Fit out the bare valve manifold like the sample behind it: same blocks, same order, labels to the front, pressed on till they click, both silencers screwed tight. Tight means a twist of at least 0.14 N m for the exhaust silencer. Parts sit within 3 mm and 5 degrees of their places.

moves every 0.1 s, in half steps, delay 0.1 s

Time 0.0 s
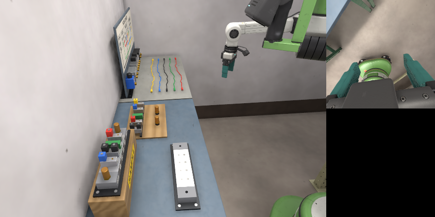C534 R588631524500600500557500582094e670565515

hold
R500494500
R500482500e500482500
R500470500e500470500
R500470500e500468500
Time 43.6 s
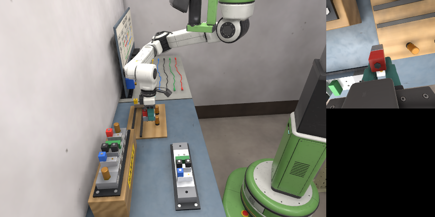C534 R481648444500600500498500600021e496581527

R576498418
R576498418e474520419
R574498418e478524413
R574500420e482524408
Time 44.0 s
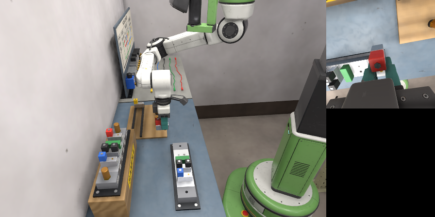C534 R497647427500600500498500600021e490585511

R576508420e488524404
R570518424e494524406
R553542441e506534428
R535564463
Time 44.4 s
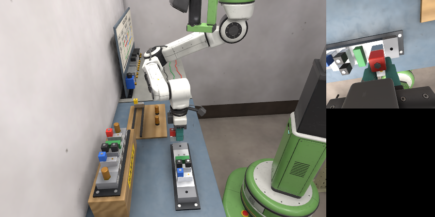C534 R512650411500600500497500600021e487590491

R516566482
R506550494
R500528500
hold
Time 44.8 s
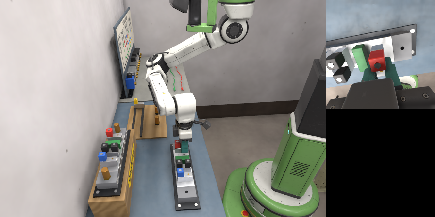C534 R515663407500600500498500600021e490597485

hold
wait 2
R502504500
R502510500
R502514500
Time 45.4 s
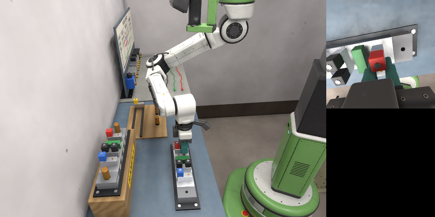C534 R515664407500600500497500600021e490598486

R500514500
R500514500
R500516500
R502522500500500498500
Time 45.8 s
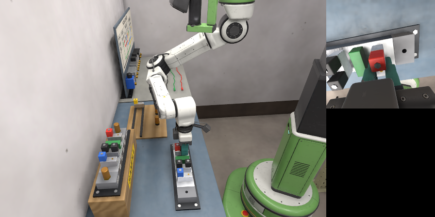C534 R515666407499600500497500600021e490599486

R502524500
hold
hold
R502504500
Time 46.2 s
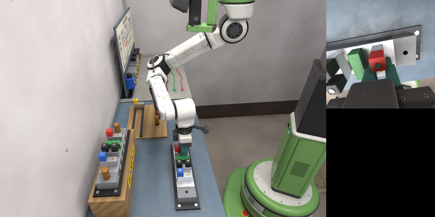C534 R515668407500600500497500600021e491599486

R502496502e504506502
R502494500
hold
hold
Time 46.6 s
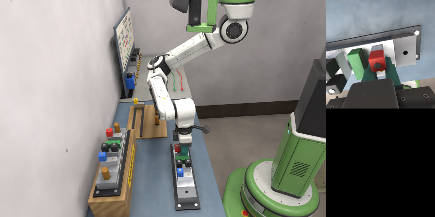C534 R515668407500600500497500600021e491600486

R500498500500500500500
hold
hold
hold
R500500500500500500514
R500500500500500500507
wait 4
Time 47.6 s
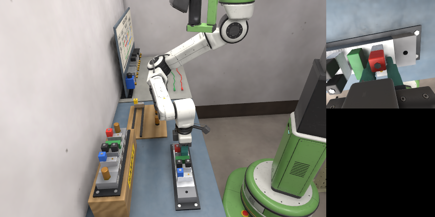C534 R515668407500600500497500600028e491600486

hold
hold
R502468500
R502434502
R498412510500498500500
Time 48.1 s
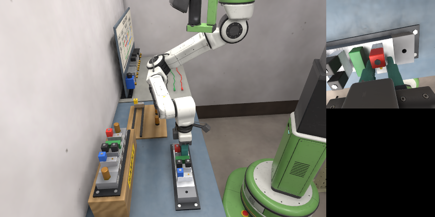C534 R515664407500600500497500600028e491599486

R489410524500496500500e481458522
R473432553500490500500e491464558
R460462581502482498515e500468592
R454486597502480498500
